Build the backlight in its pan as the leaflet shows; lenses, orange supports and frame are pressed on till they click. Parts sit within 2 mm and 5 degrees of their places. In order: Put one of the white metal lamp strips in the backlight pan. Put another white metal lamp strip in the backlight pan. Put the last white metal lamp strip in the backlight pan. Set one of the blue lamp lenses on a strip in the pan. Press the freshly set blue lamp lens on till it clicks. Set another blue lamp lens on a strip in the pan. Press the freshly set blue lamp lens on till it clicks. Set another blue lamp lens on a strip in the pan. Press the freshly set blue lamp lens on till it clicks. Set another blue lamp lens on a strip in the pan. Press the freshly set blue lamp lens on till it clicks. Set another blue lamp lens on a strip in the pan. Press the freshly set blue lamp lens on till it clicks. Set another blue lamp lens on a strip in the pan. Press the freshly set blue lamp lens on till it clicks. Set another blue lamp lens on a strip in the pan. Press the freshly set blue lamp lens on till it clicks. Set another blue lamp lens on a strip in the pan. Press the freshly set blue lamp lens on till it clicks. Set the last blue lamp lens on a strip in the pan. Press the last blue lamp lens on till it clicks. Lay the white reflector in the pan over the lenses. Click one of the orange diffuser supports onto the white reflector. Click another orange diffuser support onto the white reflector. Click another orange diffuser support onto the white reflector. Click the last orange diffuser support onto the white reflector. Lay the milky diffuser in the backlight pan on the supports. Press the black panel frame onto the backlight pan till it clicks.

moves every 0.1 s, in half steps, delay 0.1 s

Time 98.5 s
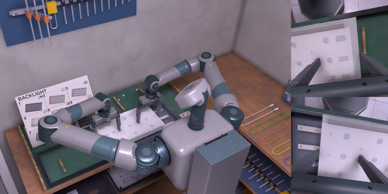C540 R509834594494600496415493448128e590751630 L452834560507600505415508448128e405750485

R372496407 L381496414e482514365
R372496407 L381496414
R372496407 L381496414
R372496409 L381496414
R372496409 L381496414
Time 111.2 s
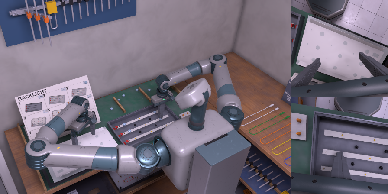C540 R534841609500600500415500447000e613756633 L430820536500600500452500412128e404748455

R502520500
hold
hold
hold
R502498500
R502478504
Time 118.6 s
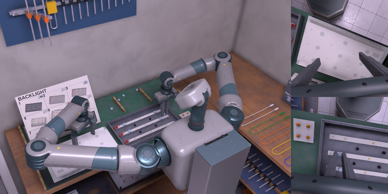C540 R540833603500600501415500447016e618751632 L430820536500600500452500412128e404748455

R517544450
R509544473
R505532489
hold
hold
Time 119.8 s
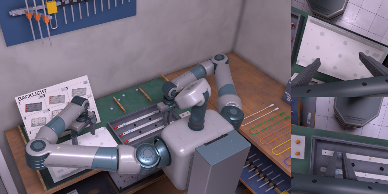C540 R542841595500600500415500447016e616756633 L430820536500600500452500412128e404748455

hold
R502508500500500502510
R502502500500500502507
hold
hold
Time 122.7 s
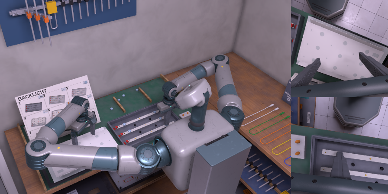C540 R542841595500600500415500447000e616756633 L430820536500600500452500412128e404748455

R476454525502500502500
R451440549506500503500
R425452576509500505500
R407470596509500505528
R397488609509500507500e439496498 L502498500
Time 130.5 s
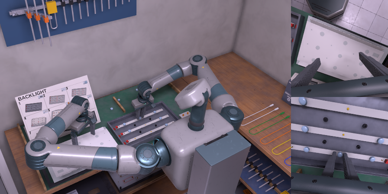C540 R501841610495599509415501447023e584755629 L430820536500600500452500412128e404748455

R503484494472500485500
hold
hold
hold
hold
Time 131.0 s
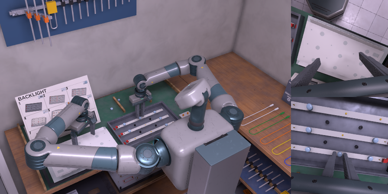C540 R502840609500600500415500447023e583756629 L430820536500600500452500412128e404748455

R502498498500500500477
hold
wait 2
R504500500
R504506500
R502514500
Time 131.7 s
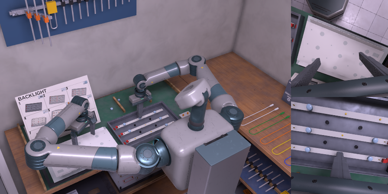C540 R502840609500600500415500447000e583756629 L430820536500600500452500412128e404748455

R502520500
R502520500
R502520500
hold
hold
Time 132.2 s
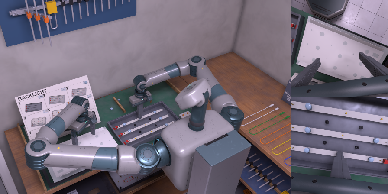C540 R502841609500600500415500447000e583757629 L430820535500600500452500412128e404748455

R502502500
R502482500
R502454500
R502428500e506454497
R504422498
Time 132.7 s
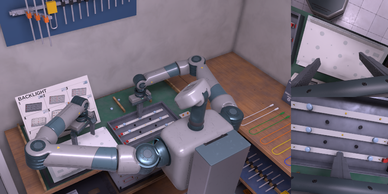C540 R501835609500600500415500447000e583754629 L430820536500600500452500412128e404748455

R506436497
R504460498
hold
hold
hold
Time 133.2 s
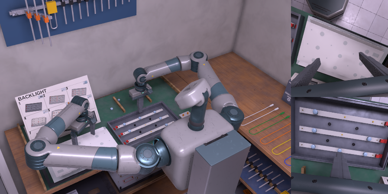C540 R501828609500600500415500447000e584749628 L430820536500600500452500412128e404748455

hold
B500501500
B501510500
B503524500
B505538500
B505545500
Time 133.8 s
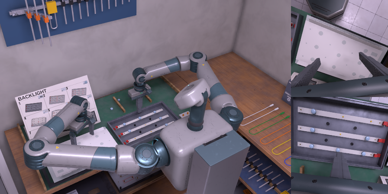C540 R497828607499600500415499447000e576749625 L425819534499600500452499412128e395748451

B505543500
B504531500
B502514500
hold
hold
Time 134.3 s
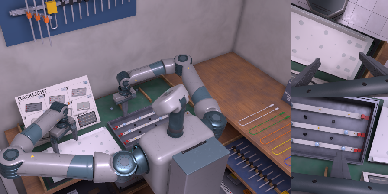C540 R481828599500600500415500447000e564749619 L409820526500600500452500412128e383748446

hold
hold
hold
hold
hold
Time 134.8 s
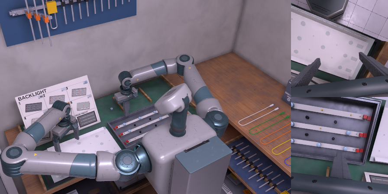C540 R481828599500600500415500447000e563749619 L409820526500600500452500412128e383748445

hold
hold
hold
hold
R506500521502502502500
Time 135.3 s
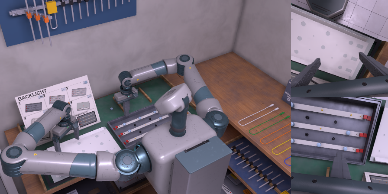C540 R481828600500600500415500447000e563749619 L409820526500600500452500412128e383748446

R509500549506506503500
R515502589511512505500
R518504619515516505500
R520506639517518506500
R521506649519518506500
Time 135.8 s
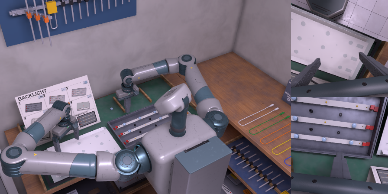C540 R483829613498600505412501452000e569749621 L410820527500600500452500412128e383748446

R522504655519518508500
R522504657519518508500
R524504656521520508500e517506504
R524504656521520508500
R524502656521520508500
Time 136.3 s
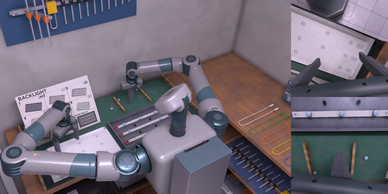C540 R487831643495598517407502464000e574751622 L410820527500600500452500412128e383748446

R522502657521520508500
R522504657521520508500
R524504654521520506500
R523506642519518506500
R521510625517514506500
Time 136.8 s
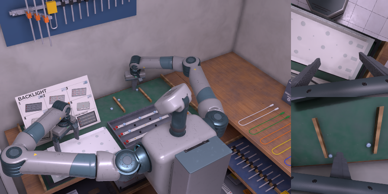C540 R491832676494595531402501478000e573755622 L410820527500600500452500412128e383748446

R513520589513510505500
R507530554
R504524524
R503514508504502502500
hold
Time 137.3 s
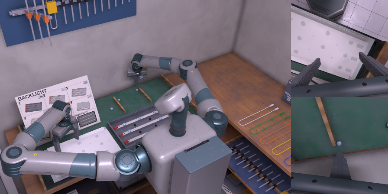C540 R493836688494593536402500483000e570759622 L410820527500600500452500412128e383748446

hold
hold
hold
R502510500
R502520500
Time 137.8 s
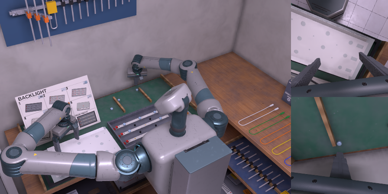C540 R493837688494593537401500483000e571759622 L410820526500600500452500412128e383748446

R502530498
R502534498
R502534498
R504530496
R505520487
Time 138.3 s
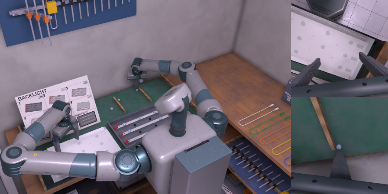C540 R493844688494593537401500483000e570763622 L410820527500600500452500412128e383748446

R508510477
R509502469
R510500463
R510498461
R508498459
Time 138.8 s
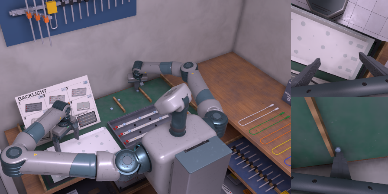C540 R494844682493593537401500483000e574762622 L410820526500600500452500412128e383748446

R510500461
R510500461
R508500461
R508500465
R506498475
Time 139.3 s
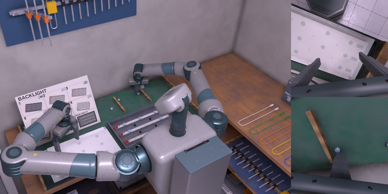C540 R495845675494593537401500483000e578761623 L410820526500600500452500412128e383748446

R505498487
R502494502
R499488512
hold
hold
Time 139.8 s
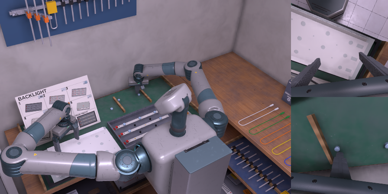C540 R495844675494593537401500483000e578761623 L410820527500600500452500412128e383748446

hold
hold
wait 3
R502478500
R504456500498504500500
R507440493490522503500
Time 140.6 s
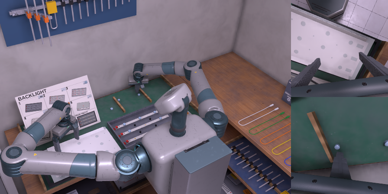C540 R495842676494593537401500483000e578759623 L410820527500600500452500412128e383748446

R513438487479544506500
R516452480469564507500
R516470478463578510528
R515492474461584510500
R513506474461584510500
